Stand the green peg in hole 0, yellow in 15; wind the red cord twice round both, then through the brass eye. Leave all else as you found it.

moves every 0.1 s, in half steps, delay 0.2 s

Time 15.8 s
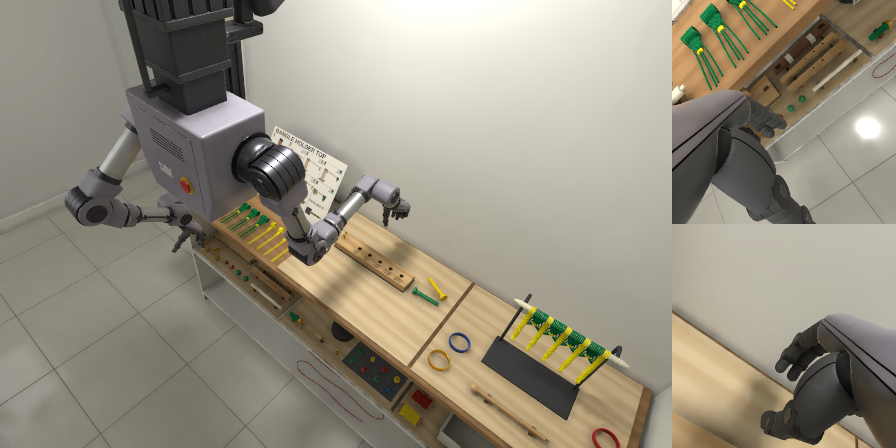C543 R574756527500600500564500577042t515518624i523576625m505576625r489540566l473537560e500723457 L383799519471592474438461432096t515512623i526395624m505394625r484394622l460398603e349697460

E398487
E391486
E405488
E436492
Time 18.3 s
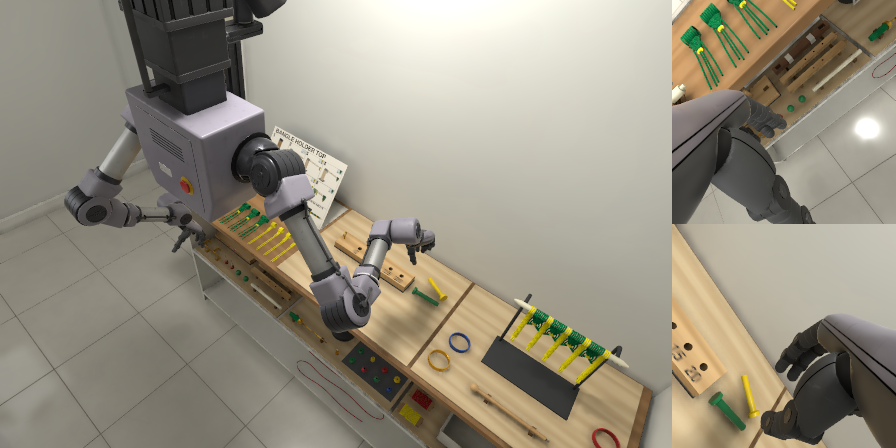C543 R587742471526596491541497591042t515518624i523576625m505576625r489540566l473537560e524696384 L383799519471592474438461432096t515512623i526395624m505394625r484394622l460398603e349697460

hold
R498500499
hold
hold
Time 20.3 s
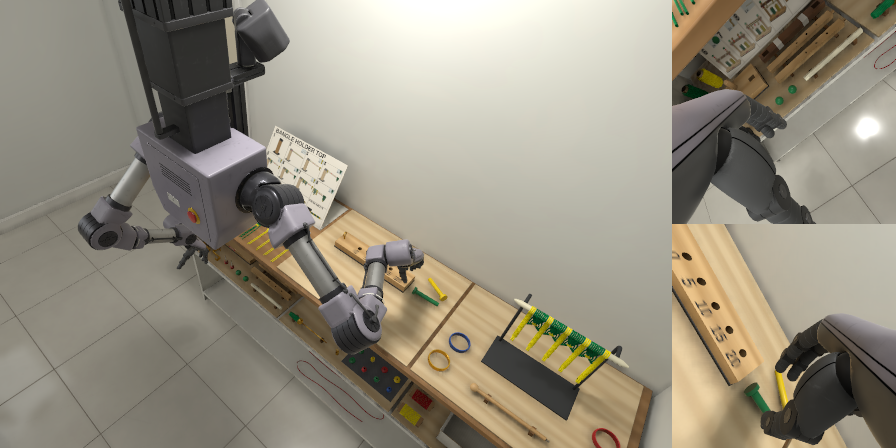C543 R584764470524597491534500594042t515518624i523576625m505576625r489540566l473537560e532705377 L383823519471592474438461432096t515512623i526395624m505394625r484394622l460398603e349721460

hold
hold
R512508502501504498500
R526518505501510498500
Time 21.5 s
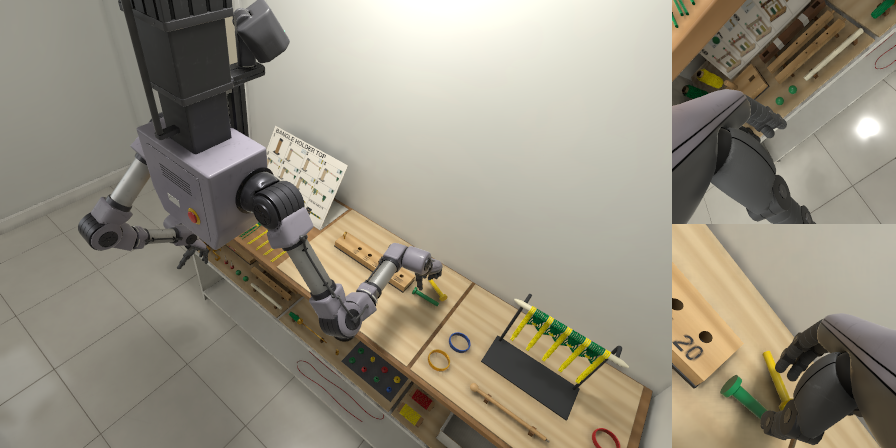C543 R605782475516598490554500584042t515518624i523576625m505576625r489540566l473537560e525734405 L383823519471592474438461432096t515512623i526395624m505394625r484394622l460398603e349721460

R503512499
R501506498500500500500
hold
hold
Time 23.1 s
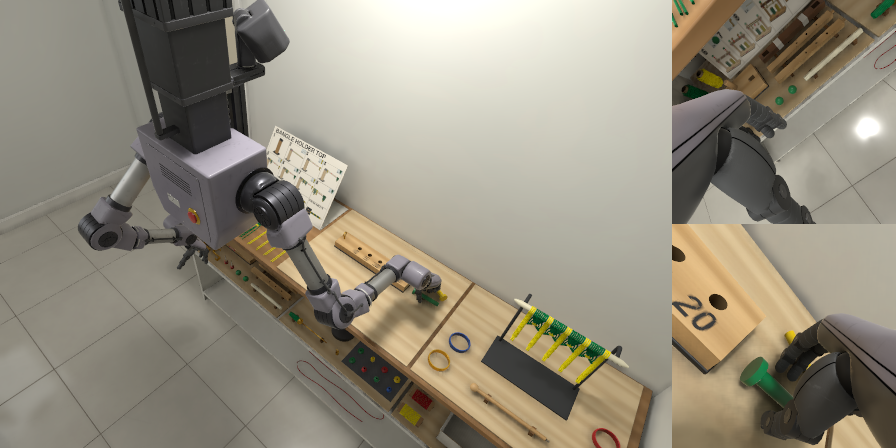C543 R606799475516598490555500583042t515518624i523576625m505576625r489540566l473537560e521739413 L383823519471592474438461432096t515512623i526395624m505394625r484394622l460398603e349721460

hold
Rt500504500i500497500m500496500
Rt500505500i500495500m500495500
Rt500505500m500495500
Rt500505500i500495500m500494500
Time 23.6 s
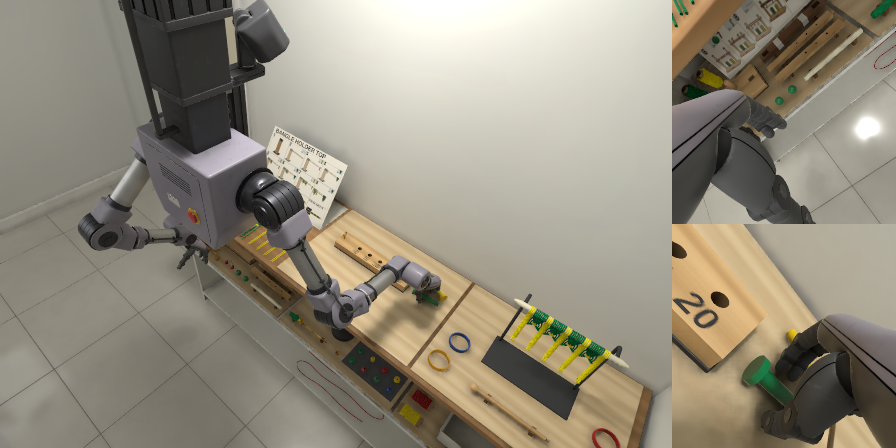C543 R606799475516598490555500583037t515521624i523573625m505573626r489540566l473537560e521739413 L383823519471592474438461432096t515512623i526395624m505394625r484394622l460398603e349721460

Rt500504500i500495500m500495500
Rt500504500i500495500m500494500
Rt500504500i500495500m500494500
Rt500505500i500495500m500494500
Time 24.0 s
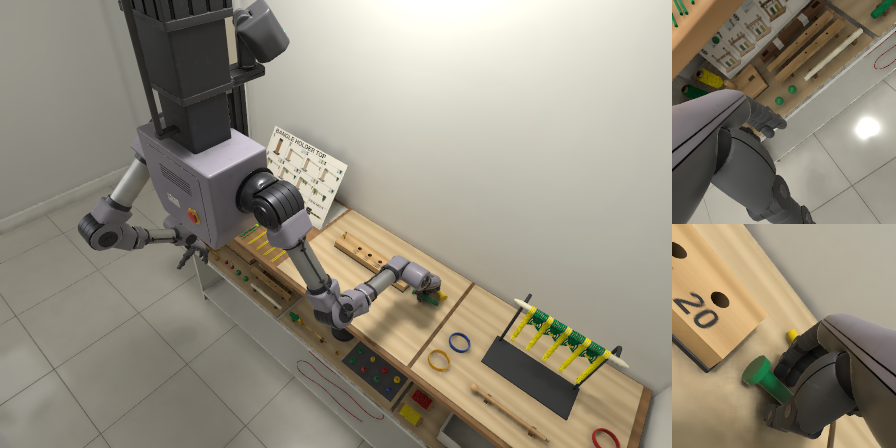C543 R606799475516598490555500583026t515526625i522567625m505566626r489540566l473537560e521739413 L383823519471592474438461432096t515512623i526395624m505394625r484394622l460398603e349721460

Rt500505500i500495500m500494500
Rt500505500i500495500m500494500
Rt500505500i500495500m500494500
Rt500500499i500495500m500499500
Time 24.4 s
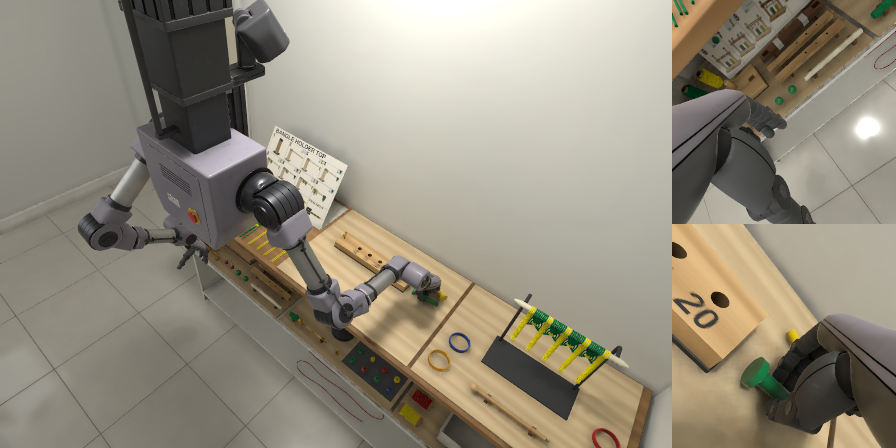C543 R606799475516598490555500583015t515531625i522561625m505560626r489540566l473537560e521739413 L383823519471592474438461432096t515512623i526395624m505394625r484394622l460398603e349721460

Ri500495500m500500499
Rt500504499i500499499m500497498
Rt501509498i500498499m500495498r500500499l500500499
Rt501514497i500497498m500493498r500500497l500500497
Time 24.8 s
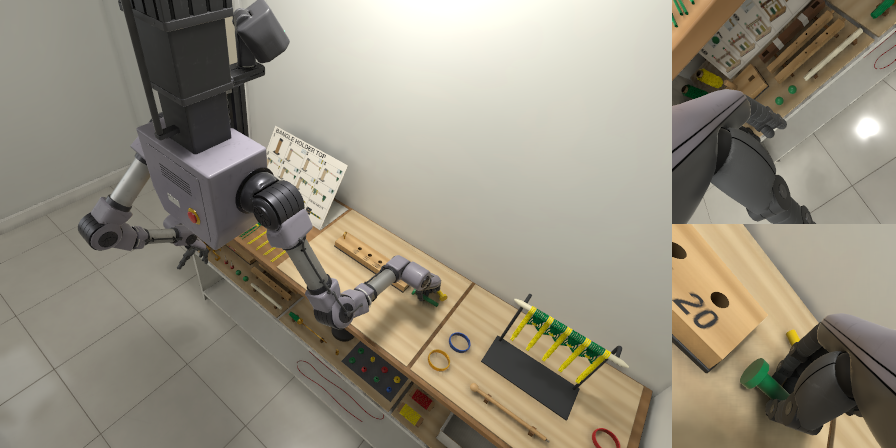C543 R606799475516598490555500583013t515529624i521557626m505559626r489540566l473537560e521739413 L383823519471592474438461432096t515512623i526395624m505394625r484394622l460398603e349721460

Ri500495499
Ri500495498m500493497r500500497
Rr500500497l500500498
Rl500500498
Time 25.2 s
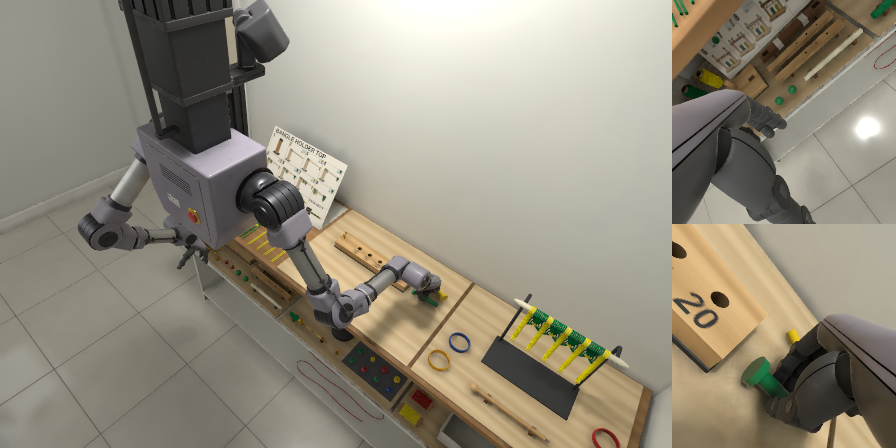C543 R606799475516598490555500583011t515532624i521558625m505558626r489540563l473537557e521739413 L383823519471592474438461432096t515512623i526395624m505394625r484394622l460398603e349721460

Rr500500497l500500498
R500498500r500501497l500500498
R500494500
R500482500r500501497l500501498
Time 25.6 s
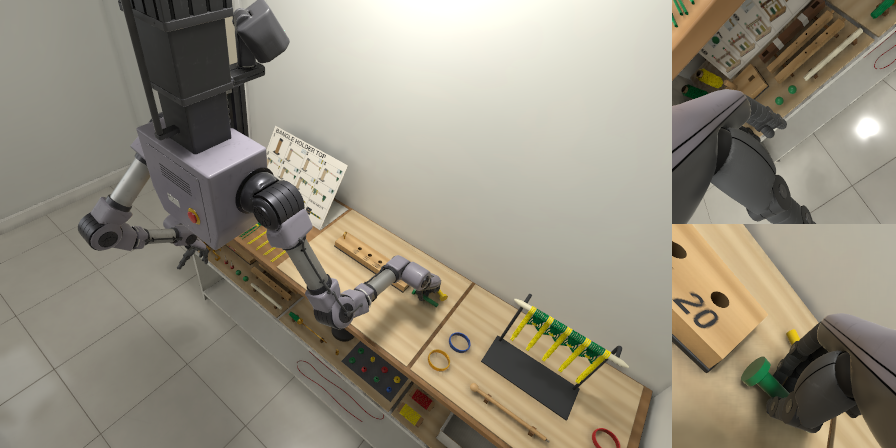C543 R606799475516598490555500583011t515532624i521558625m505557626r489540559l473537555e521739413 L383823519471592474438461432096t515512623i526395624m505394625r484394622l460398603e349721460

R500464500
R497448503502502501500
R488436510505502504500r500501499l500501498
R471438526511504510500
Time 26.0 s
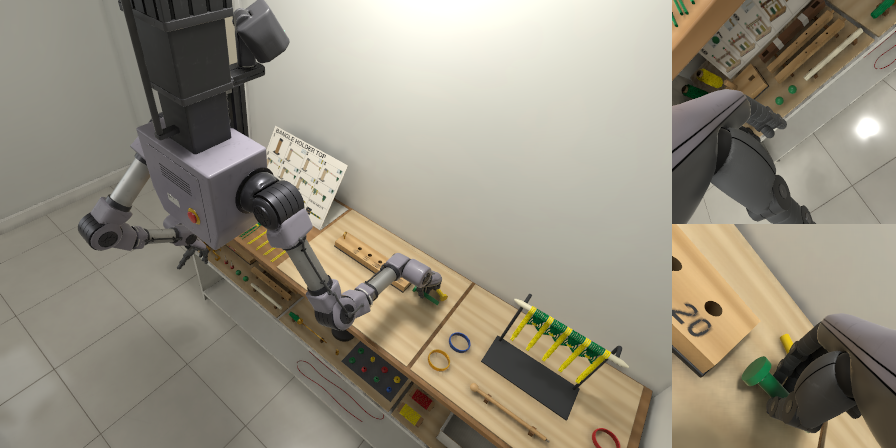C543 R606792475516598490556499583011t515532624i521558625m505557626r488541557l473538553e522738410 L383823519471592474438461432096t515512623i526395624m505394625r484394622l460398603e349721460

R453446542517506517500
R433458561523508523500
R419470575528510529500r500501500l500501500
R410476584533512533500
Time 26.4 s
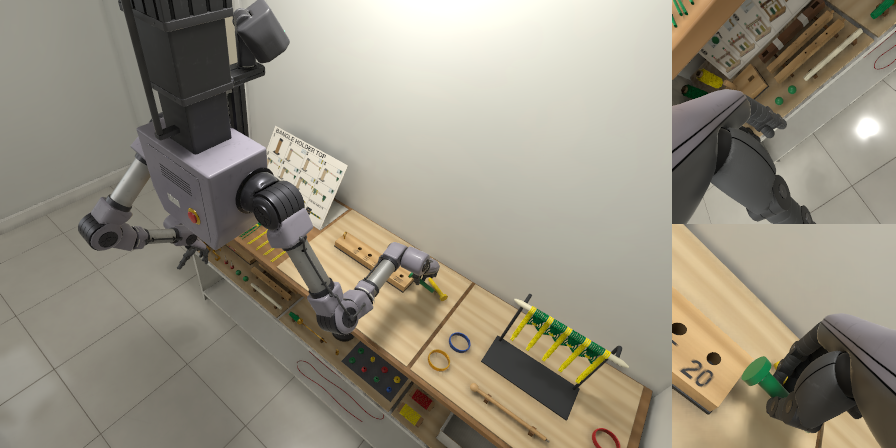C543 R597781483506600500559496581011t515532624i521558625m505557626r488542556l473539551e522736407 L383823519471592474438461432096t515512623i526395624m505394625r484394622l460398603e349721460

R406480587533512533500
R405482585532512535500
R404482588532512535500
R406482587532512535500
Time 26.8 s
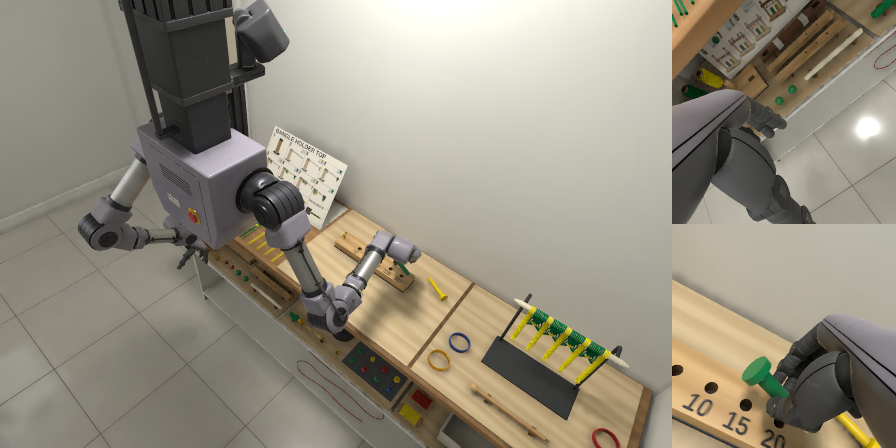C543 R577777501484596523567494574011t515532624i521558625m505557626r488543556l472540551e514743413 L383823519471592474438461432096t515512623i526395624m505394625r484394622l460398603e349721460

R406482587531510537500
R414486579527510536500
R423494572525508530500
R436504558519506524500
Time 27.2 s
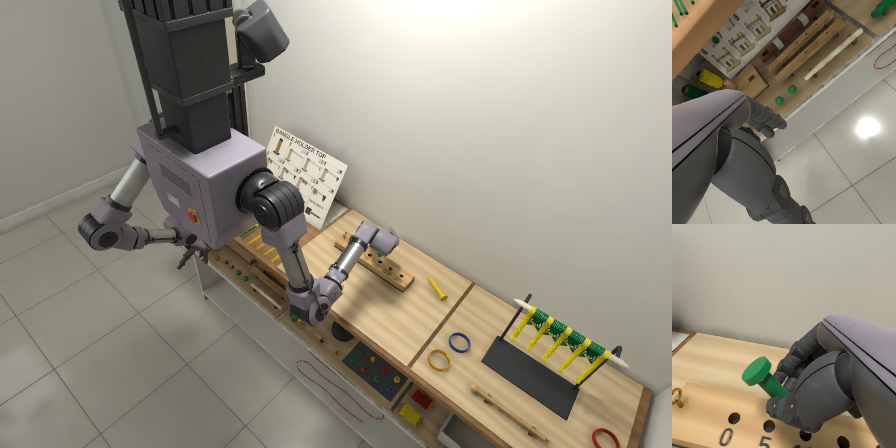C543 R557773520464582544574497567011t515532624i521558625m505557626r488543556l472540551e501749424 L383823519471592474438461432096t515512623i526395624m505394625r484394622l460398603e349721460

R455514541513504517500
R475516523507502511500
R491516507
R500512500502500501500
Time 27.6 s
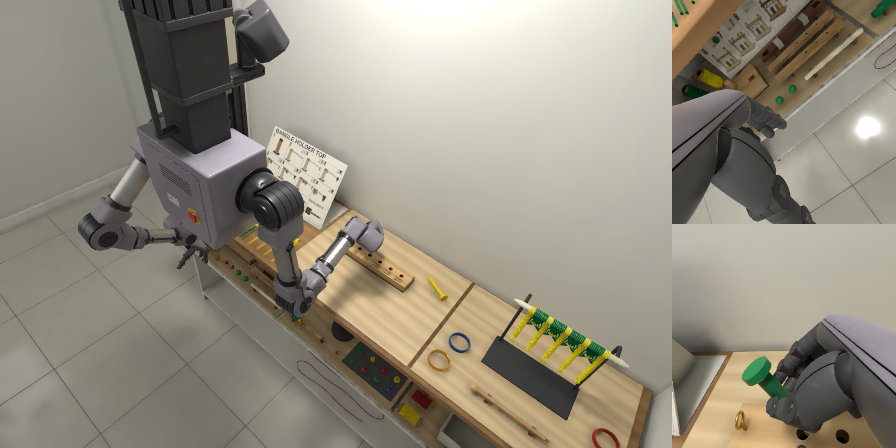C543 R547774529455572553577500564011t515532624i521558625m505557626r488543556l472540551e491751431 L383823519471592474438461432096t515512623i526395624m505394625r484394622l460398603e349721460

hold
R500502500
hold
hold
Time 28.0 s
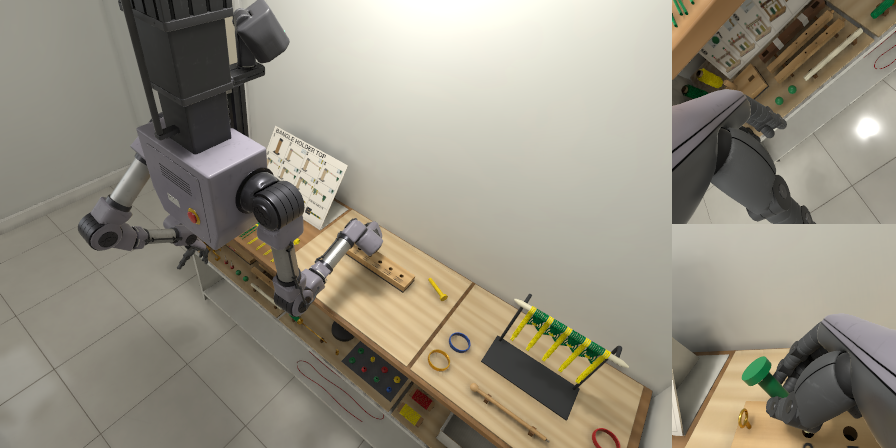C543 R547776529455571554577500564011t515532624i521558625m505557626r488543556l472540551e491751431 L383823519471592474438461432096t515512623i526395624m505394625r484394622l460398603e349721460

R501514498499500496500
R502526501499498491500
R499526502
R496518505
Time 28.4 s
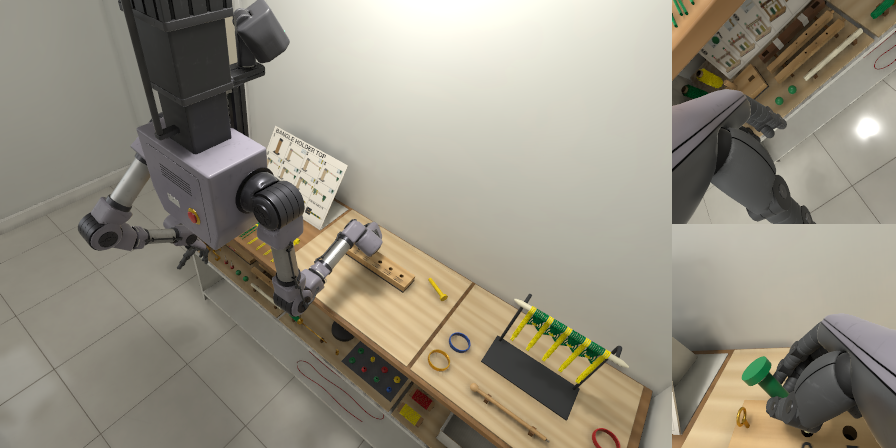C543 R547778529457572554576498565011t515532624i521558625m505557626r488543556l472540551e490752431 L383823519471592474438461432096t515512623i526395624m505394625r484394622l460398603e349721460

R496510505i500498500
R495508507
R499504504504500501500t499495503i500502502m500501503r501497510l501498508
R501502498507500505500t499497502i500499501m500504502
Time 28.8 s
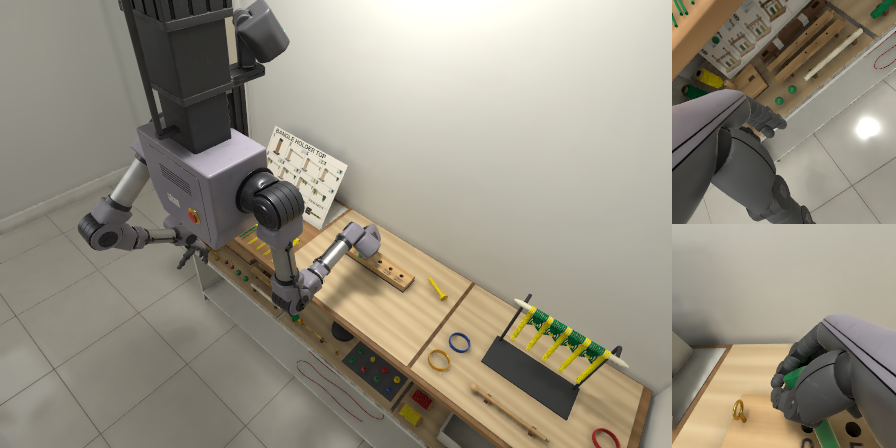C543 R546781531457573553576497565000t516542622i521554624m505551623r488543556l472540551e489752433 L383823519471592474438461432096t515512623i526395624m505394625r484394622l460398603e349721460

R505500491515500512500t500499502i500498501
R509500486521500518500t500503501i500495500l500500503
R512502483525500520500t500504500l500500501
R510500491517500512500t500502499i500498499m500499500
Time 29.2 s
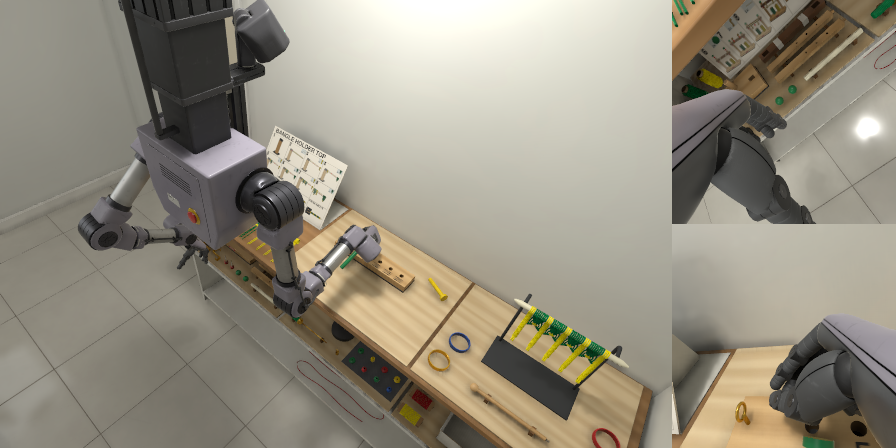C543 R547781530452564560576497565000t515540624i521553626m505555625r489540566l473538559e493751428 L383823519471592474438461432096t515512623i526395624m505394625r484394622l460398603e349721460

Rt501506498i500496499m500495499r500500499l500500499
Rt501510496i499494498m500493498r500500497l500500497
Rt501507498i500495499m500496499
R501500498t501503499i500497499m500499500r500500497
